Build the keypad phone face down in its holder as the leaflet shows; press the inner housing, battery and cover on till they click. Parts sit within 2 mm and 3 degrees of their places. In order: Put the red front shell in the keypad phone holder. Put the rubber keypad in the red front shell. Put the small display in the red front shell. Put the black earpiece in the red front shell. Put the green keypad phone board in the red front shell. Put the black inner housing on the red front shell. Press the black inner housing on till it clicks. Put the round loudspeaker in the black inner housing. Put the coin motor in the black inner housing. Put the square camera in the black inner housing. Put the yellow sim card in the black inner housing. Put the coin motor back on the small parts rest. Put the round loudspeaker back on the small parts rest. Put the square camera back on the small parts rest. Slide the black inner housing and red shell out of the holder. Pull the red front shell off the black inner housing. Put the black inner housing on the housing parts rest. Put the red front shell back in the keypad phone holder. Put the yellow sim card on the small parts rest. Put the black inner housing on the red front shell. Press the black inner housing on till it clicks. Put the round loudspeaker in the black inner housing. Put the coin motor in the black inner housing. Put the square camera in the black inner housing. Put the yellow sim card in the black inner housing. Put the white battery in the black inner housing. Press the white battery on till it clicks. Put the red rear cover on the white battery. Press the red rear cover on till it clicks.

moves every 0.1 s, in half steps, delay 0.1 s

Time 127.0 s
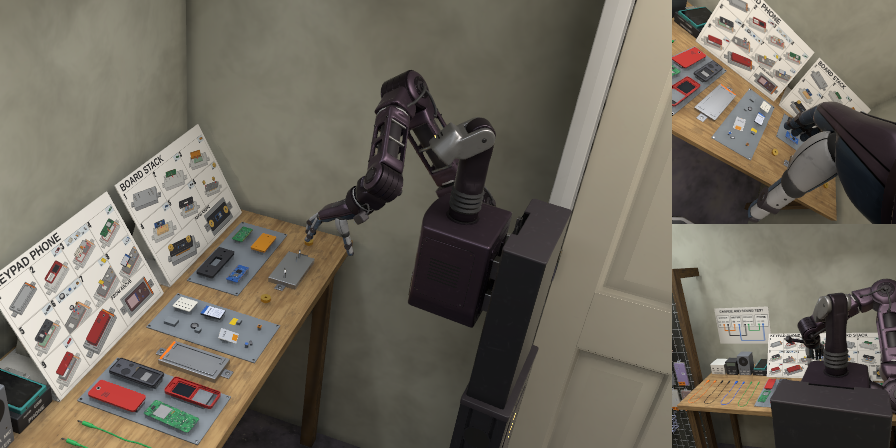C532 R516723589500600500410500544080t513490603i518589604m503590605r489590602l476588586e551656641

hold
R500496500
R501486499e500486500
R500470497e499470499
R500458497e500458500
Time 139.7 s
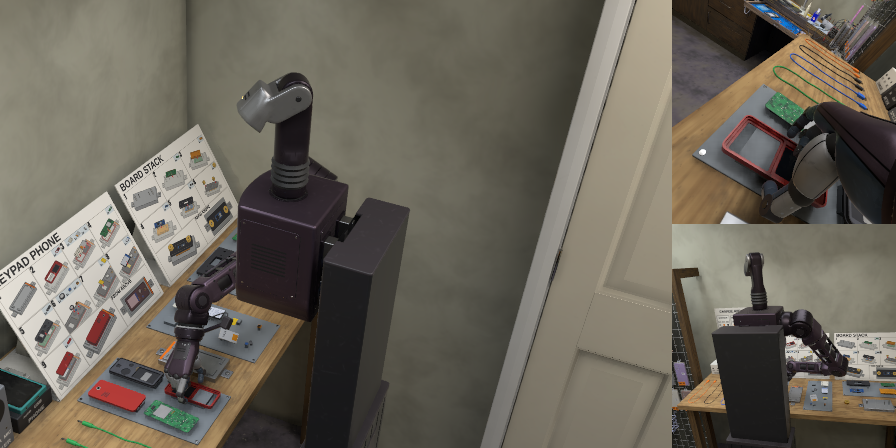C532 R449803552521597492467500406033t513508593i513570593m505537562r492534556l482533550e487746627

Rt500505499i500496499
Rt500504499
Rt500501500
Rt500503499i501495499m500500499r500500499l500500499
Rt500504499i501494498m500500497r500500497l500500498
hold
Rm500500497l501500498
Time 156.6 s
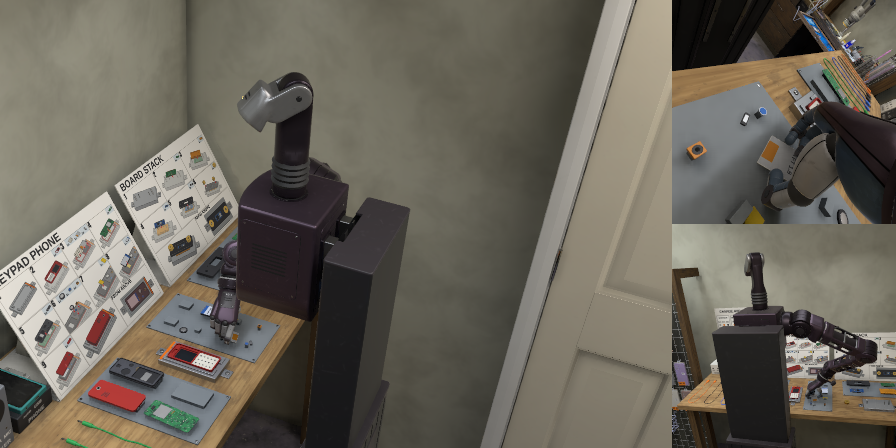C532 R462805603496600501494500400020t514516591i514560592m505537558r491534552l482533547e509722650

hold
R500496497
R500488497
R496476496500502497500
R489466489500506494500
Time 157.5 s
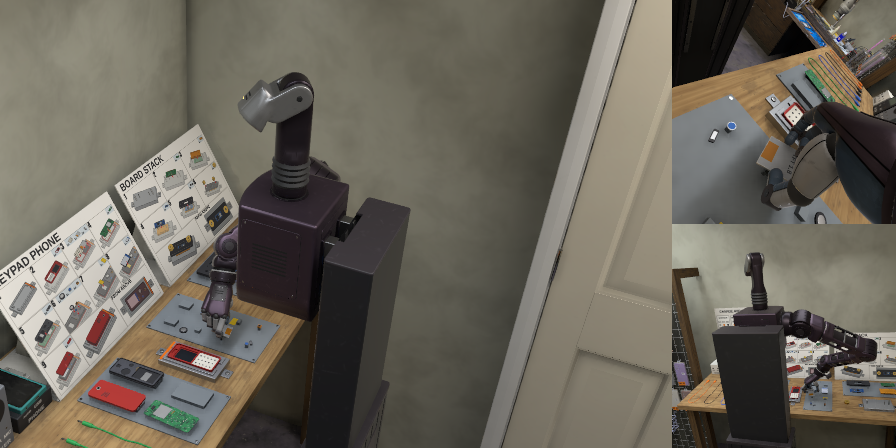C532 R457797598503600500486500401019t514516591i514560592m505537557r492535551l482533547e506722650

R430498432495522477500
R438502440496520482500
R458510457497514486500
R478518477497510491500
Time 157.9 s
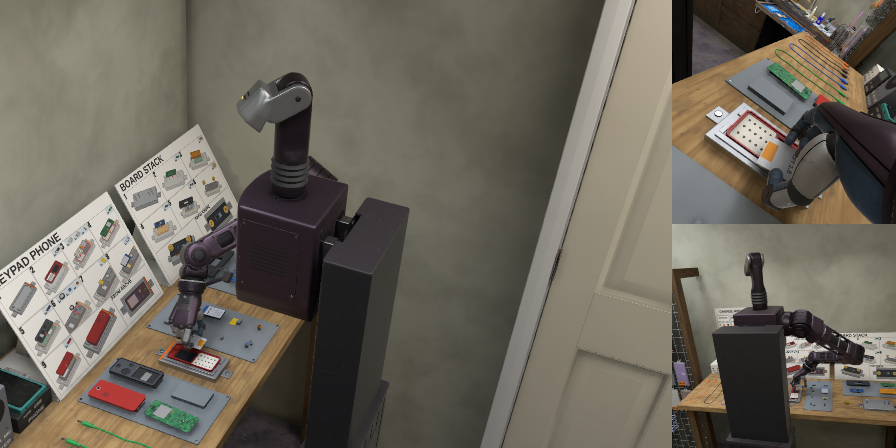C532 R442796583520598494470500405019t514516591i514560592m505537557r492535551l482533547e489733641

R493518490
hold
R500502497
hold
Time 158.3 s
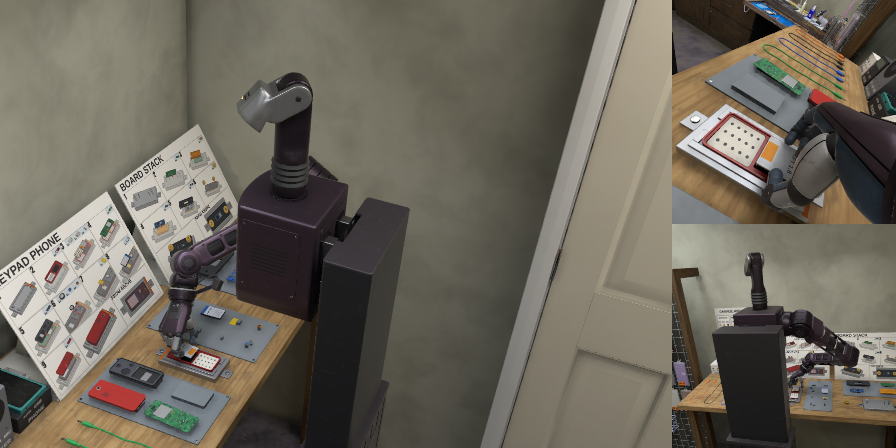C532 R440799581522597492467500406019t514516591i514560592m505537557r492535551l482533547e488735640

hold
R500506497499500496500
R499510496494498491500
R497510497494498491500
R497508497494498494500
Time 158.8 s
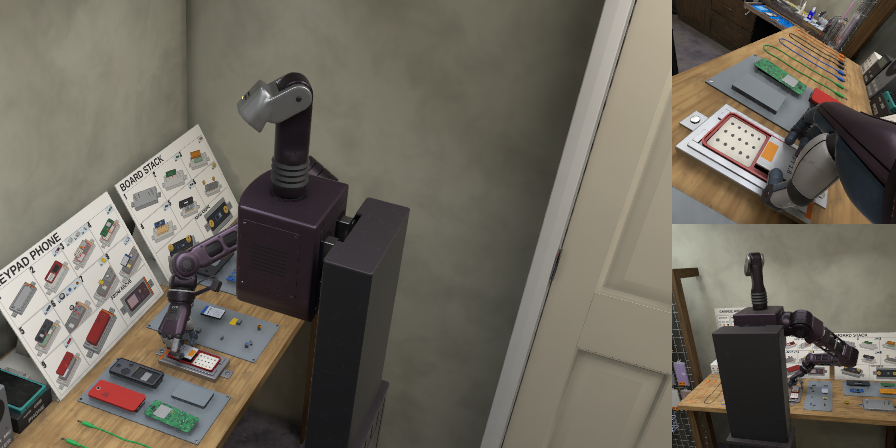C532 R440801581526596490468499405019t514516591i514560592m505537557r492535551l482533547e487736638

hold
Rt498502499i501495499l500501499
hold
hold
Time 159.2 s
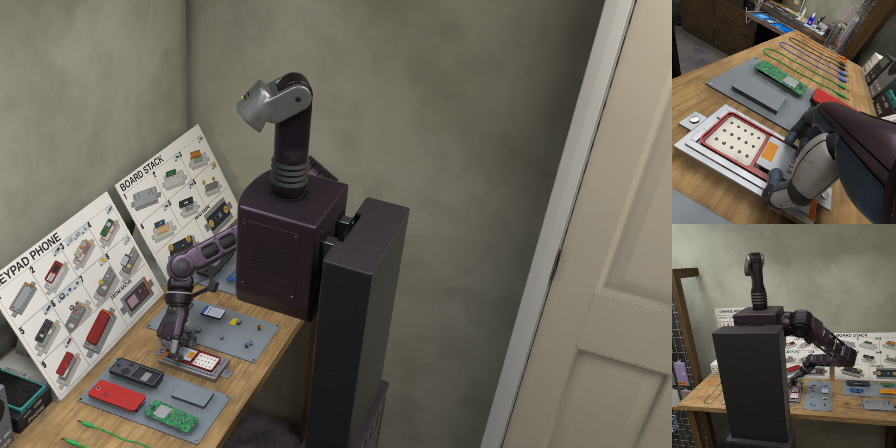C532 R440802580528595488468498405019t514516591i514560592m505537557r492535551l482533547e486736638

hold
R501498499500504497500
R501498499500510497500
hold
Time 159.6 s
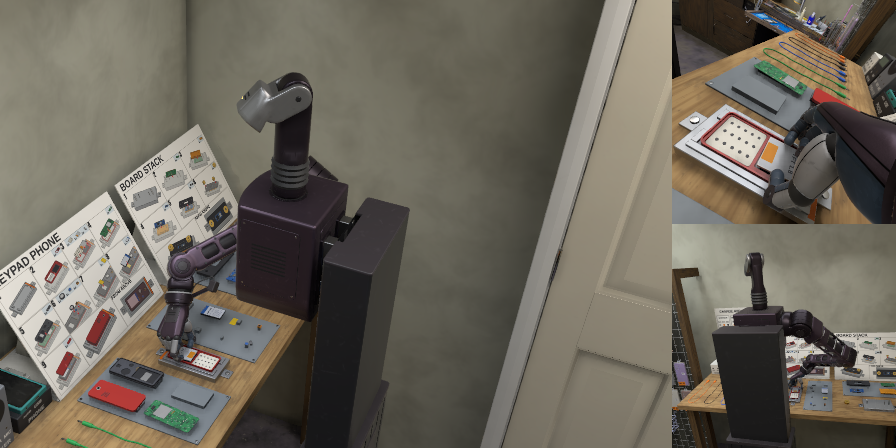C532 R440801580529595488466498406019t513516591i514560592m505537557r492535551l482534546e487736638

R500502500
R499502499
hold
hold
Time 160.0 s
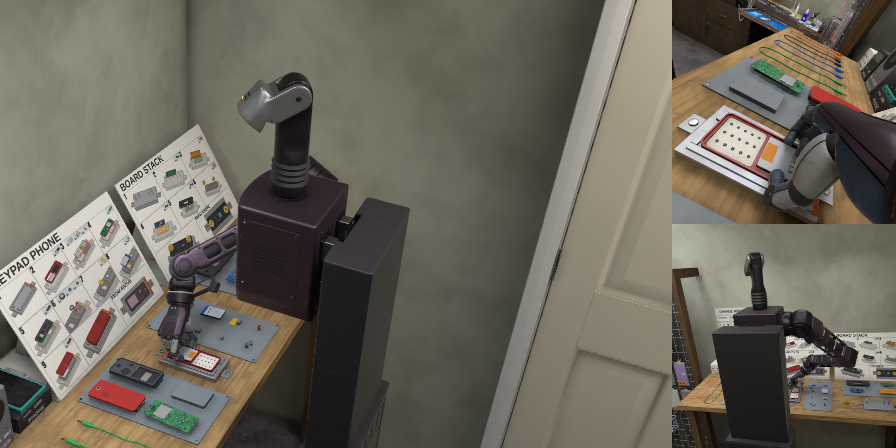C532 R440802581529595487464498407019t513516591i514560592m505537557r492535551l482534546e487736638

Rt501501499
hold
R500498497
R500496497499502499500
R501498499
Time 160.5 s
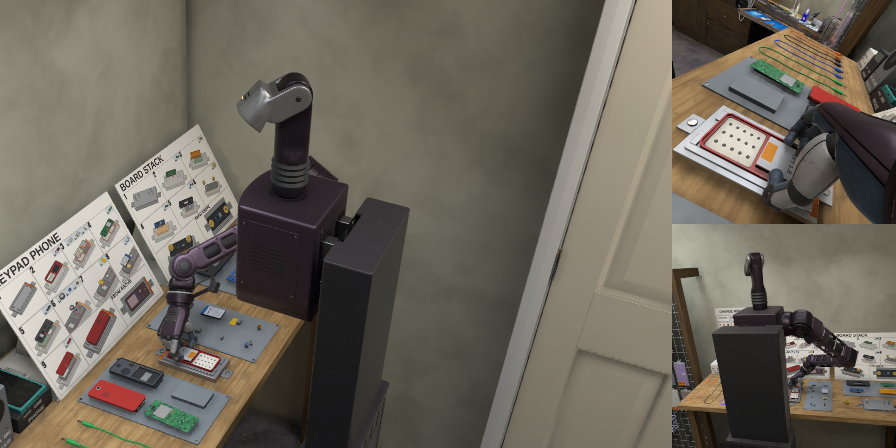C532 R440801580529595487464498407019t514516591i514559592m505537557r492535551l482534546e487736638

R501502499
hold
hold
hold
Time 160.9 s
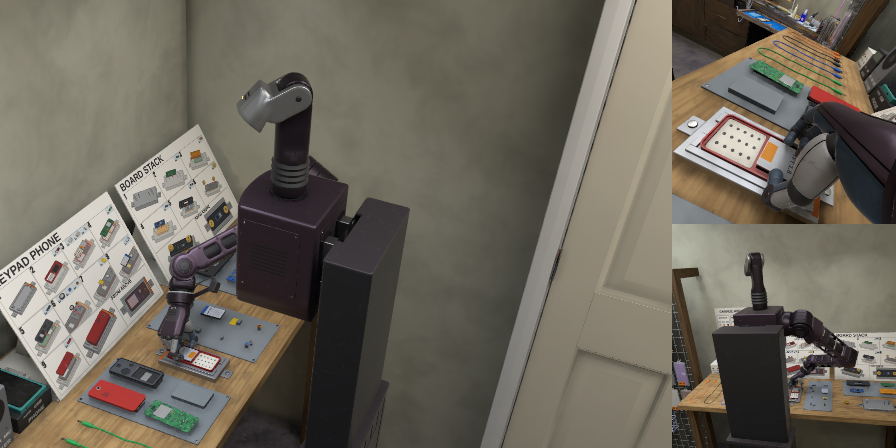C532 R440802580529595486463498407019t514516591i514559592m505537557r492535551l482534546e487736638

R499498499501496501500
R499498499500494503500
hold
R500502497500498500500
hold
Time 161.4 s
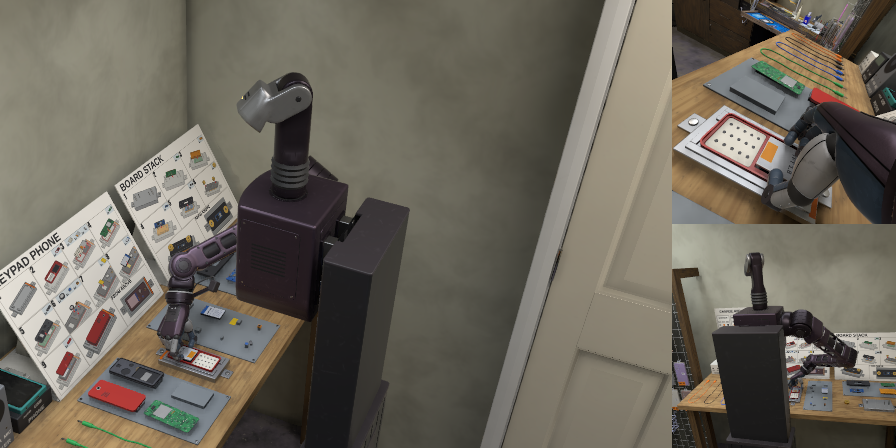C532 R440801581528595487466497406019t514516591i514559592m505537557r492535551l482534546e487737638

hold
hold
R500498500
R500496500
hold
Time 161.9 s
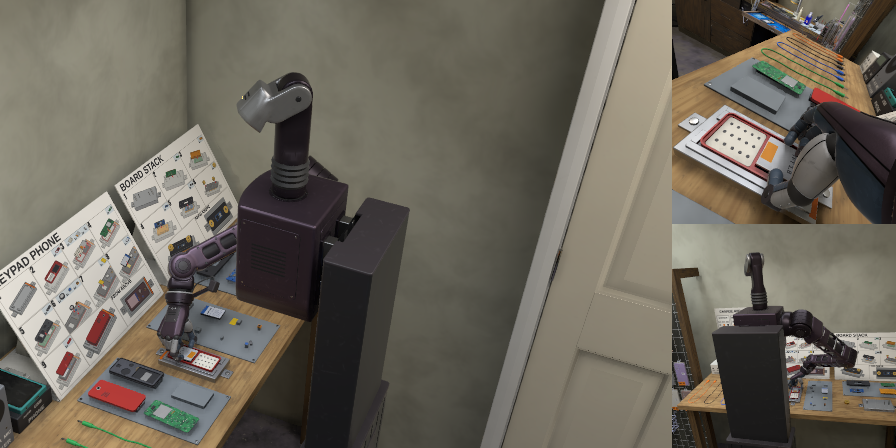C532 R440801581528595487466497406019t514516591i514559592m505537557r492535551l482534546e487736638

R500502497
hold
hold
hold
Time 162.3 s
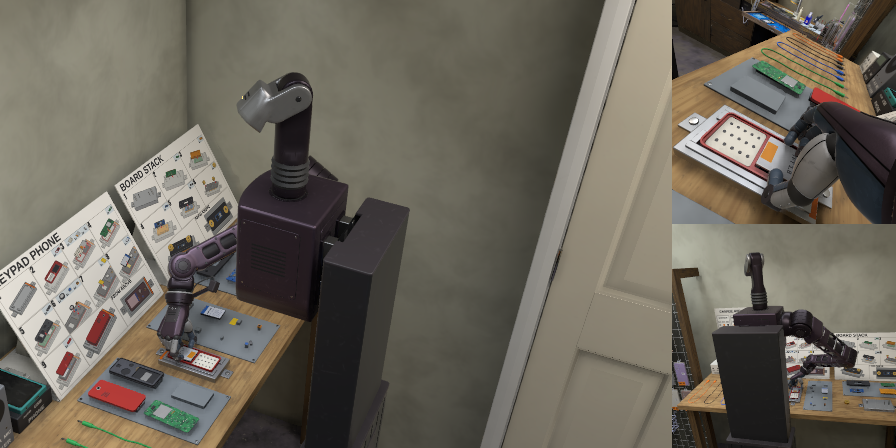C532 R440802580528595487466497406019t514516591i514559592m505537557r492535551l482534546e487737638

Ri500498499
Rt500499500i500499500
Rt500498500i500502500
Rt498495500i500505500
Rt499498500i499506500m500500501r500500501l500500501
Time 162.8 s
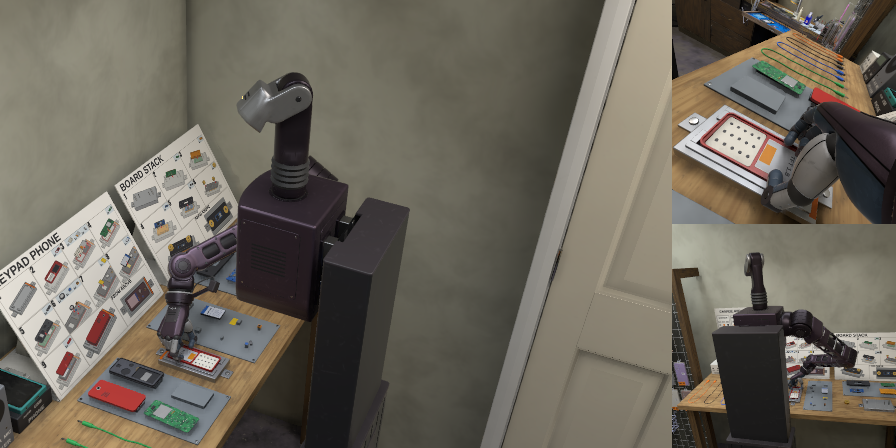C532 R440802580528595487466497406023t513514591i514562592m505537557r492535551l482534546e487737638

Ri499504499m500500503r500500502
Rt501501500l500500501
Rl500500501
Rr500499501
Rm500500501r500499501l501499502
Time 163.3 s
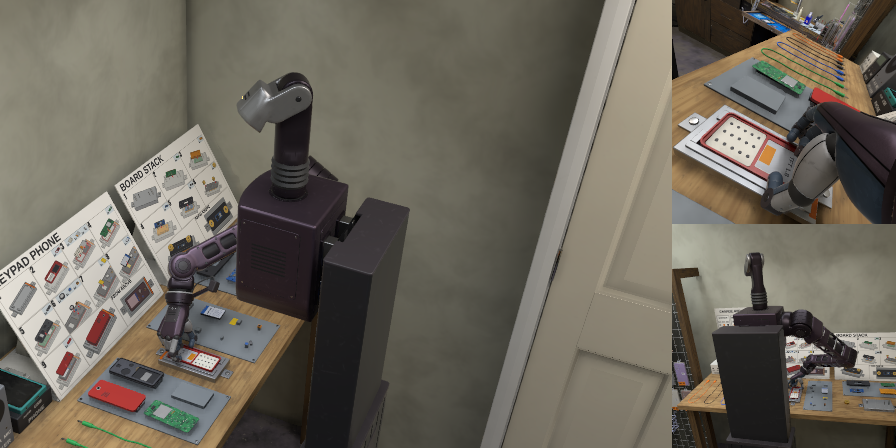C532 R440802581528595487466497406025t514513591i513565592m505537560r492534553l482534548e487737638

Rr500499502
Rm500500501l500500501
Rm500500501l500500501
R501492499500502500500t501511500i502488500r500500501
R504476501501508501500
R514472509501516501500t500510500i501490500
